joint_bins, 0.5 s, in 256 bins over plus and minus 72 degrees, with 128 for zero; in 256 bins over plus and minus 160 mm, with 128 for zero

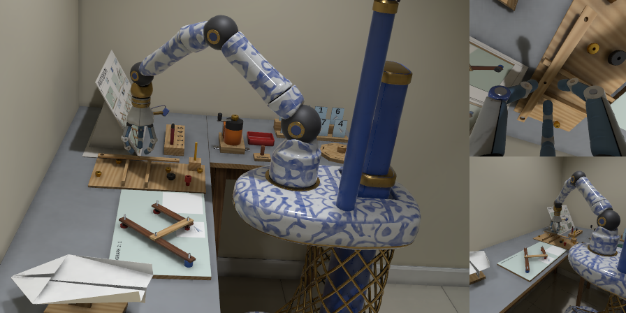R joints 25 45 -8 86 8 50 -126, 517 -271 69, -1 0 -100, 0 100 0, 38, tips 0 -27 147, 23 13 146, -23 13 147. Torso joints 531. Base. Camera 420 1538 862, -11 -91 -40, -99 7 10

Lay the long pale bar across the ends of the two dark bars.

129 133 129 129 129 121 127 67 128 128 128 128 128 128 128 128 128 128 128 128 128
